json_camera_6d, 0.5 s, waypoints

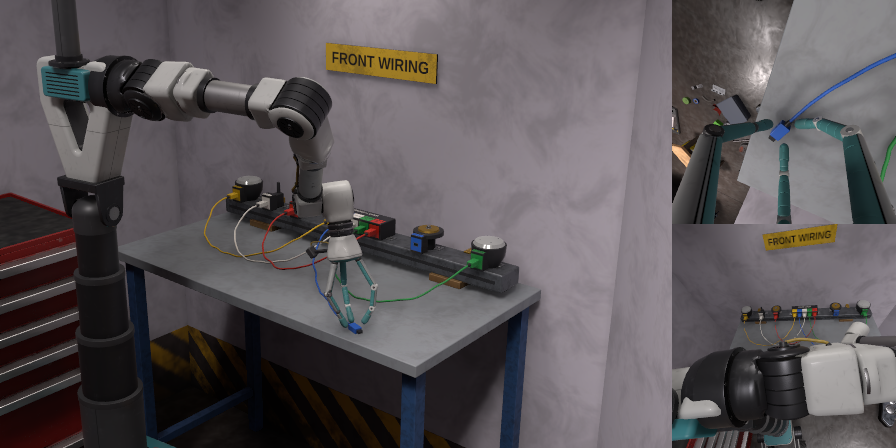R 41 226 2008, 14 99 9, 75 -16 64, 38, tips 0 -26 200, 22 13 199, -22 13 199. Base. Camera 885, 0 -95 -32
{"arm": {"position": [0.041, 0.226, 2.008], "rotation": [-0.643, 0.022, 0.765, 0.754, -0.159, 0.638], "gripper": 0.038, "thumb": [0.000, -0.026, 0.200], "index": [0.022, 0.013, 0.199], "middle": [-0.022, 0.013, 0.199]}, "base": [0.000, 0.000, 0.000]}

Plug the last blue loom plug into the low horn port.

{"arm": {"position": [0.043, 0.238, 2.009], "rotation": [-0.647, 0.029, 0.762, 0.748, -0.167, 0.642], "gripper": 0.038, "thumb": [0.000, -0.024, 0.199], "index": [0.022, 0.013, 0.199], "middle": [-0.022, 0.013, 0.199]}, "base": [0.000, 0.000, 0.000]}
